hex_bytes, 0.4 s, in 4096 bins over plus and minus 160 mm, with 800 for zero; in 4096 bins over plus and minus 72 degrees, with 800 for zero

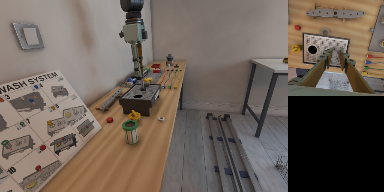R -39 179 790, 3 100 -1, 30 0 95, 28. Base. Camera 1162, -3 39 92, 100 7 0

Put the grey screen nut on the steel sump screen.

B185349797FB7807F6942800800800
